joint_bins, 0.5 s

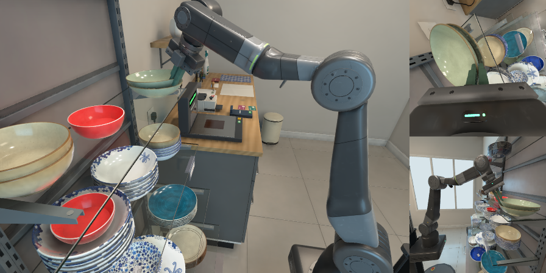R joints 22 28 39 -2 82 93, 614 -297 308, 47 -22 -86, -78 36 -51, 4. Torso joints 473. Camera 409 408 519, 12 -86 -50, -99 -15 2

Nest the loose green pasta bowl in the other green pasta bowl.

128 128 128 128 128 128 47 128
